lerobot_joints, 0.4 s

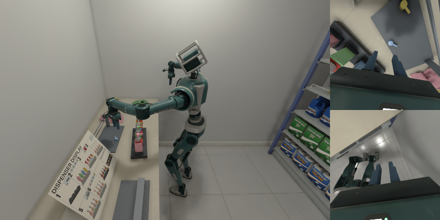R joints 129 80 -113 126 -75 99 35, 332 -333 281, 0 0 -100, 18 -98 0, 22. L joints 91 62 -97 80 -88 87 86, 489 428 154, -6 1 -100, 93 -36 -6, 41. Torso joints 440. Base. Camera -207 1205 883, 31 -81 -50, -93 -38 4
{"right_j1.pos": 129.5, "right_j2.pos": 79.8, "right_j3.pos": -112.6, "right_j4.pos": 125.5, "right_j5.pos": -75.1, "right_j6.pos": 99.1, "right_j7.pos": 35.3, "right_grip.pos": 20, "left_j1.pos": 90.8, "left_j2.pos": 62.5, "left_j3.pos": -97.3, "left_j4.pos": 79.8, "left_j5.pos": -88.0, "left_j6.pos": 87.1, "left_j7.pos": 85.8, "left_grip.pos": 38, "t1.pos": 439.8, "forward.pos": 0.0, "left.pos": 0.0, "turn_left.pos": 0.0}

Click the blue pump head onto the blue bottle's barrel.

{"right_j1.pos": 129.5, "right_j2.pos": 79.8, "right_j3.pos": -112.6, "right_j4.pos": 125.5, "right_j5.pos": -75.1, "right_j6.pos": 99.1, "right_j7.pos": 35.3, "right_grip.pos": 20, "left_j1.pos": 86.2, "left_j2.pos": 60.8, "left_j3.pos": -97.2, "left_j4.pos": 77.0, "left_j5.pos": -89.6, "left_j6.pos": 81.3, "left_j7.pos": 121.8, "left_grip.pos": 38, "t1.pos": 439.8, "forward.pos": 0.0, "left.pos": -0.1, "turn_left.pos": 0.0}
